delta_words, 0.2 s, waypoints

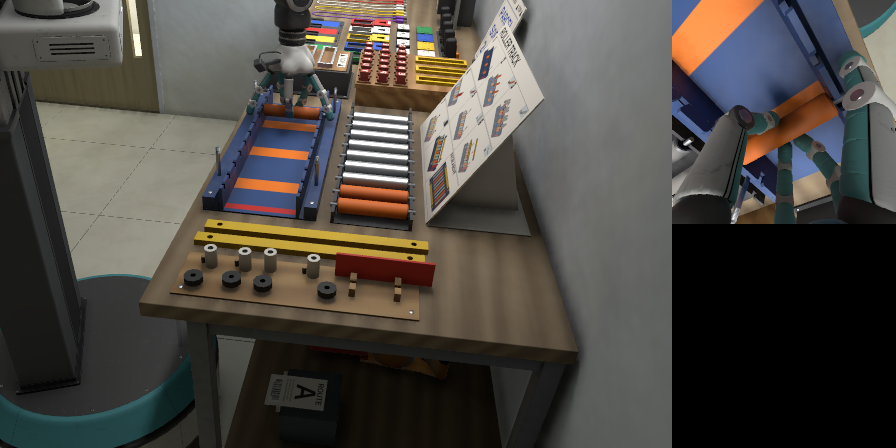R -69 578 1308, 1 100 -7, 9 7 99, 25, tips 0 -22 147, 90 -29 145, 11 17 146, -11 17 146, -92 -30 144. Base. Camera 1425, 3 56 83, 100 -6 0

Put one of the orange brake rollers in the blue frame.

R right 0 open 1t500500500i500500500m501500500r499500500l500500500 B500500500
